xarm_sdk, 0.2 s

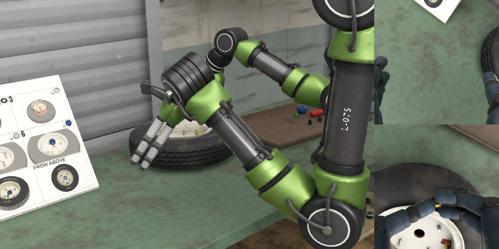R 716 -78 93, 7 -9 -99, -91 -41 -3, 1, tips 0 -10 129, 12 6 131, -12 10 131. L 499 297 152, 58 10 -81, 43 -88 20, 126, tips 0 75 146, 12 -74 146, -12 -74 146. Base. Camera -339 933 505, 72 -63 -29, -66 -75 -4
right.set_servo_cartesian([716.2, -77.8, 93.0, -178.5, -6.2, -66.1])
right.set_gripper_position(5)
right.move_thumb(0.0, -9.9, 129.1)
right.move_index(11.5, 6.4, 130.7)
right.move_middle(-11.5, 9.5, 130.8)
left.set_servo_cartesian([499.2, 297.2, 151.6, 166.1, -33.3, 34.0])
left.set_gripper_position(850)
left.move_thumb(0.0, 74.8, 145.6)
left.move_index(11.5, -74.1, 146.4)
left.move_middle(-11.5, -73.9, 146.5)
base.move(0.0, 0.0, 0.0)

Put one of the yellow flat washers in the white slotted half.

right.set_servo_cartesian([739.5, -9.0, 84.1, -177.8, -7.6, -63.2])
right.set_gripper_position(0)
right.move_thumb(0.0, -9.0, 129.1)
right.move_index(11.5, 7.1, 131.2)
right.move_middle(-11.5, 7.4, 129.6)
left.set_servo_cartesian([499.3, 297.5, 151.5, 166.1, -33.3, 33.9])
left.move_thumb(0.0, 74.1, 145.9)
left.move_index(11.5, -73.7, 146.3)
left.move_middle(-11.5, -73.4, 146.8)
